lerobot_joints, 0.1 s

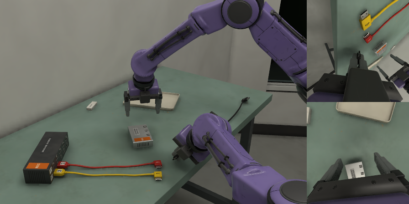R joints 139 13 -28 88 0 -48 -100, 499 -556 75, 0 -33 -94, -100 -4 2, 94. L joints 82 -18 83 71 52 51 -51, 414 -336 34, 23 -64 -73, 62 -49 62, 9. Torso joints 705. Camera 604 476 601, -12 -89 -43, -99 14 0
{"right_j1.pos": 138.5, "right_j2.pos": 13.1, "right_j3.pos": -27.8, "right_j4.pos": 87.7, "right_j5.pos": 0.5, "right_j6.pos": -48.0, "right_j7.pos": -99.8, "right_grip.pos": 100, "left_j1.pos": 81.9, "left_j2.pos": -18.0, "left_j3.pos": 83.1, "left_j4.pos": 70.6, "left_j5.pos": 52.1, "left_j6.pos": 50.9, "left_j7.pos": -50.7, "left_grip.pos": 9, "t1.pos": 704.7}

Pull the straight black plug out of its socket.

{"right_j1.pos": 137.9, "right_j2.pos": 8.4, "right_j3.pos": -26.2, "right_j4.pos": 91.3, "right_j5.pos": -0.6, "right_j6.pos": -43.7, "right_j7.pos": -98.0, "right_grip.pos": 100, "left_j1.pos": 80.8, "left_j2.pos": -17.6, "left_j3.pos": 83.7, "left_j4.pos": 69.7, "left_j5.pos": 55.0, "left_j6.pos": 51.6, "left_j7.pos": -52.0, "left_grip.pos": 0, "t1.pos": 704.7}
